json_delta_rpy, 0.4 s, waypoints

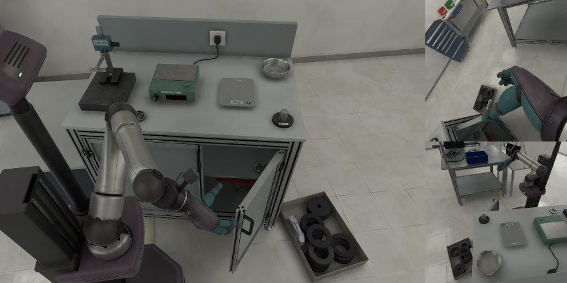R 441 -61 627, 72 49 -50, 31 -86 -40, 93, tips 15 -12 123, 19 106 124, 4 86 123, -13 92 123, -28 99 105. Camera 345 -457 1341, 9 66 -74, 99 -13 0

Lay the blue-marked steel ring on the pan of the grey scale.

{"arm": {"rotation": {"roll": 0.1, "pitch": 0.0, "yaw": 0.0}, "grip": 0.75, "index": {"index_x": -3.5, "index_y": 0.1, "index_z": 0.1}, "middle": {"middle_x": 2.2, "middle_y": -41.8, "middle_z": -44.5}, "ring": {"ring_x": 2.8, "ring_y": -52.3, "ring_z": -55.2}, "little": {"little_x": 6.7, "little_y": -60.2, "little_z": -44.1}}}
